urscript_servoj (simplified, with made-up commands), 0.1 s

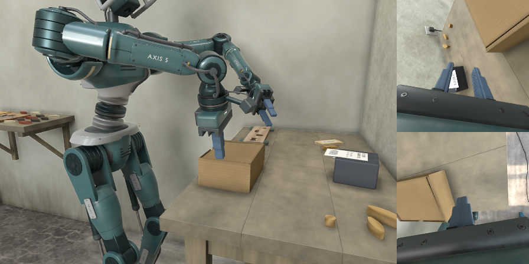R joints 94 48 -106 83 106 -69 28, 531 -249 138, 3 24 -97, 4 -97 -24, 0. L joints 103 39 -129 94 -47 4 55, 589 97 166, 52 -65 -56, -35 44 -83, 36. Torso joints 467. Base. Camera 747 -858 346, -40 89 -23, 91 41 -1
right: servoj([1.6441, 0.8416, -1.8530, 1.4472, 1.8528, -1.1968, 0.4972])
right: rq_move(255)
left: servoj([1.7981, 0.6793, -2.2585, 1.6408, -0.8136, 0.0634, 0.9538])
left: rq_move(171)
set_torso([0.467])
set_base([0.000, 0.000, 0.0000])

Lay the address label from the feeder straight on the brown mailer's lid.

right: servoj([1.6672, 0.7612, -1.8496, 1.5031, 1.8510, -1.1866, 0.6342])
left: servoj([1.8899, 0.4339, -2.5377, 1.6131, -0.5007, -0.3803, 1.0401])
set_torso([0.466])
set_base([0.000, 0.000, 0.0001])
